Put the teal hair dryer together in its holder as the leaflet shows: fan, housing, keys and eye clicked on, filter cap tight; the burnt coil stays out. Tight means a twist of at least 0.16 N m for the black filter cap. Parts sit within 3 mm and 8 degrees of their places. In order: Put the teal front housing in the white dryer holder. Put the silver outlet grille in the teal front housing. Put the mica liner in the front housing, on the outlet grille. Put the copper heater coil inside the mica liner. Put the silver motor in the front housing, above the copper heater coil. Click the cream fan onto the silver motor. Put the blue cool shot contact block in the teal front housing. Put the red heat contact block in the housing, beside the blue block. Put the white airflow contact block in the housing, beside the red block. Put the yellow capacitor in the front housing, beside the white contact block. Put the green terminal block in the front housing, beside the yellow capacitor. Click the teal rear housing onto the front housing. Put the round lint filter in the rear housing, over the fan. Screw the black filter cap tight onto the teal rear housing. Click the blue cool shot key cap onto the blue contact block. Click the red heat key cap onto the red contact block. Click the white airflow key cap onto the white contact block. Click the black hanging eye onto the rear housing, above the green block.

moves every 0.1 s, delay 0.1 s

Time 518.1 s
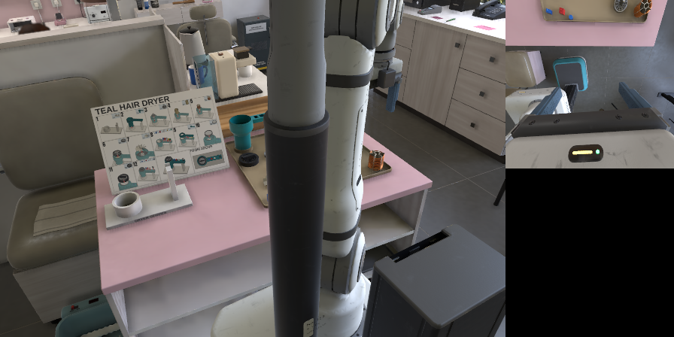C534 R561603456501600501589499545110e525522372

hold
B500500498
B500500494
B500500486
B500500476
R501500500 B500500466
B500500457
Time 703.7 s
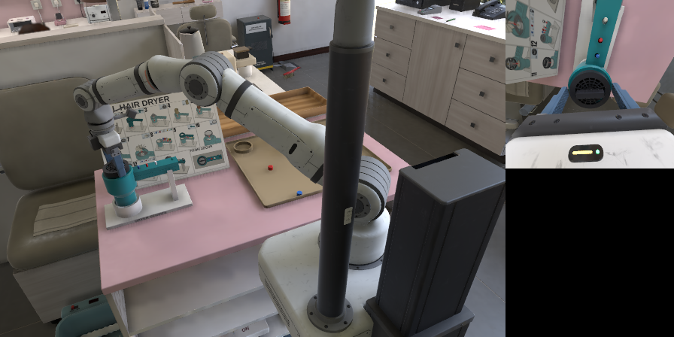C534 R386648483500600501576501434084e469570446

R500499500500447500500
R500499500500447500500
R500499499499447501500
R500499500499447500500
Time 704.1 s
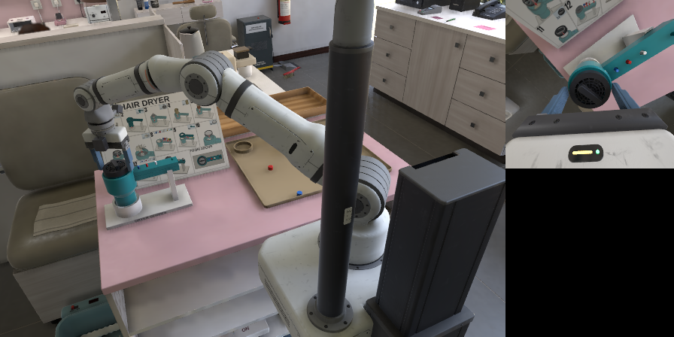C534 R386648483500600501600500495084e469569446

R500500500499447500500
R500500500500447500500
R500500499500447501500
R500499500500447500500
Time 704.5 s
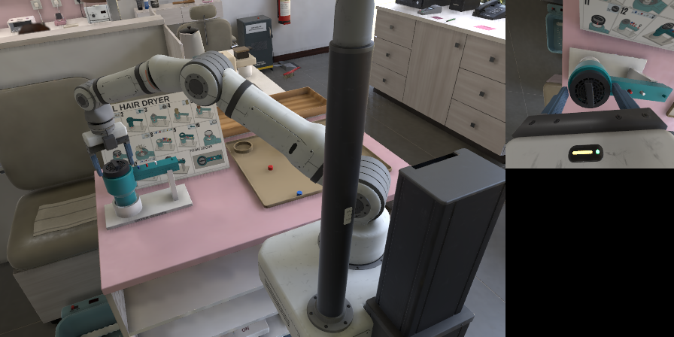C534 R385648483499600500576500565084e469570446

R500499500499447500500
R500499500499448500500
R501500500500459500500
R501500500500474500500
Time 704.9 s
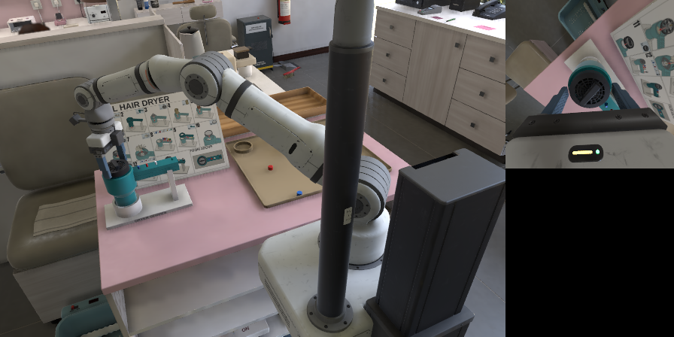C534 R385648483499600499511501599084e469570446

R500500499500488500500
hold
hold
R500499500500500500480
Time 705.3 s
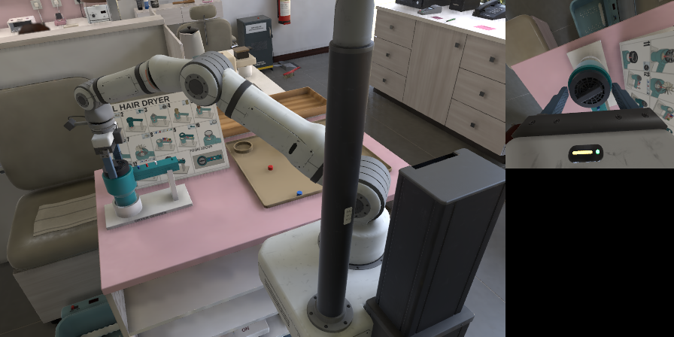C534 R386648483500600499487501599084e469570446

hold
hold
hold
R500500500500502500500
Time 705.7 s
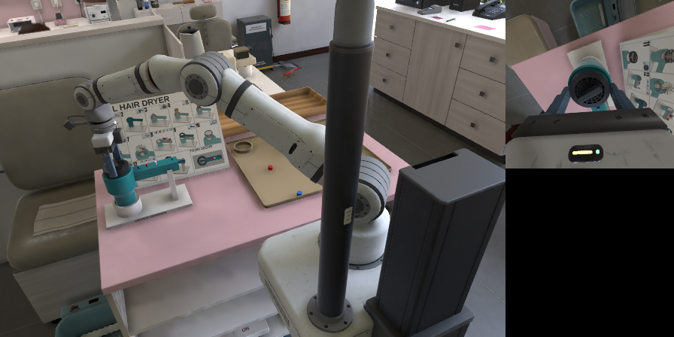C534 R386648483500600499487501599073e469570446

R500500500500517500500
R500500500500538500500
R500501500501551500500
R500501500501553500500
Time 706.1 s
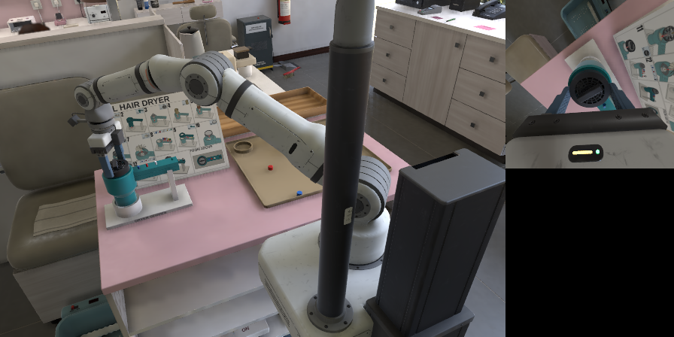C534 R386648483499600499522501598073e469570446

R500501500501553500500
R500501500501554499500
R500502500501554499500
R500502500501554499500
